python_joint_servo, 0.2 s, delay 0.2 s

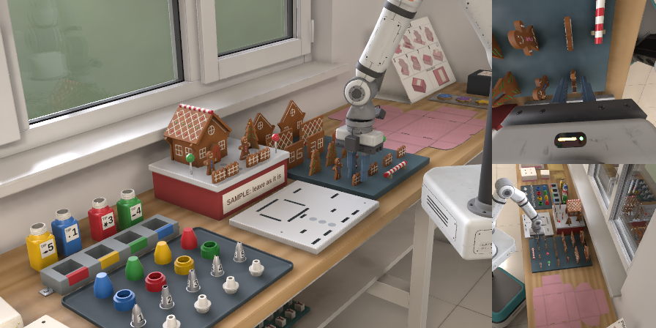R joints -61 26 131 0 23 105, 249 343 43, 0 0 -100, -70 -72 0, 24. Torso joints 459. Base. Camera -1150 702 639, 93 -5 -36, -7 -100 -4
arm.servo_j([-1.065, 0.458, 2.278, 0.008, 0.404, 1.827])
arm.gripper.move(0.024)
torso.move(0.459)
base.move(0.000, 0.000, 0.000)

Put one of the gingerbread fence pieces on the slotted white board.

arm.gripper.move(0.006)
